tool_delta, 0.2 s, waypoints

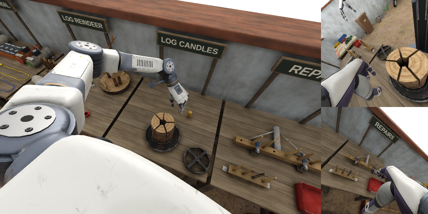R 464 473 -24, 0 100 0, 57 0 82, 96, tips 15 -12 123, 21 106 124, 4 106 125, -13 107 122, -28 104 102. L 82 626 434, 0 100 0, -68 0 73, 23, tips 15 -21 124, 15 -73 126, 6 -43 74, -10 -40 65, -22 -39 60. Base. Head 35 55. Camera 1602, 0 82 57, 100 0 0

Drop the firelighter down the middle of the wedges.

R500499500 L450485536499499464501t500501500i499499500m500500500r500500501l500500500 B500500500
